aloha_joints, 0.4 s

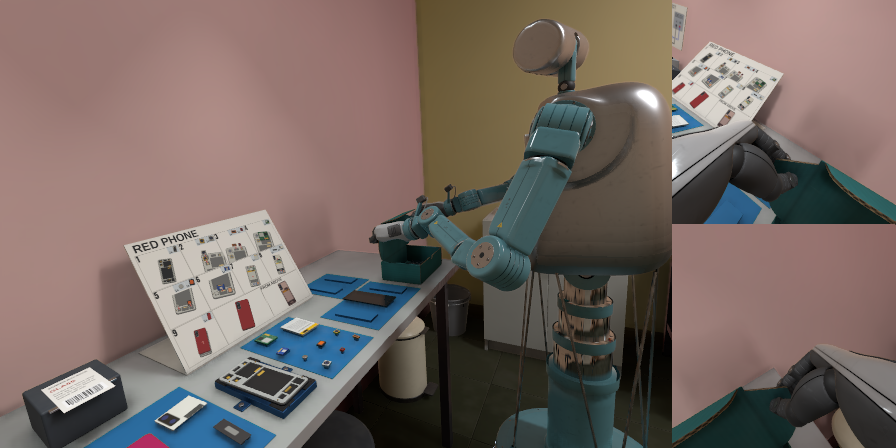R joints 40 44 -66 113 -19 -56 153, 552 -135 154, 63 66 -42, 73 -69 1, 0, tips 15 37 123, 20 50 124, 3 53 125. L joints 22 31 -41 113 -18 -52 129, 550 126 154, 63 -65 -42, -72 -70 0, 0, tips 15 -39 123, 21 -51 124, 4 -55 126. Torso joints 341. Base. Camera 10 1122 433, 57 -80 -19, -82 -56 -9
[0.376, 0.535, -0.718, 1.979, -0.315, -0.916, 2.256, 0.00, 0.015, -0.039, 0.123, 0.021, -0.051, 0.124, 0.004, -0.055, 0.126, 0.699, 0.761, -1.148, 1.977, -0.337, -0.985, 2.666, 0.00, 0.015, 0.037, 0.123, 0.020, 0.050, 0.124, 0.003, 0.053, 0.125, 0.341, 0.000, 0.000, 0.000]

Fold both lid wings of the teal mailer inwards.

[0.328, 0.427, -0.721, 2.003, -0.469, -1.055, 2.280, 0.00, 0.017, -0.053, 0.118, 0.020, -0.043, 0.121, 0.005, -0.046, 0.121, 0.656, 0.679, -1.144, 2.008, -0.404, -1.174, 2.673, 0.00, 0.017, 0.052, 0.118, 0.020, 0.040, 0.120, 0.004, 0.045, 0.122, 0.341, 0.000, 0.000, 0.000]
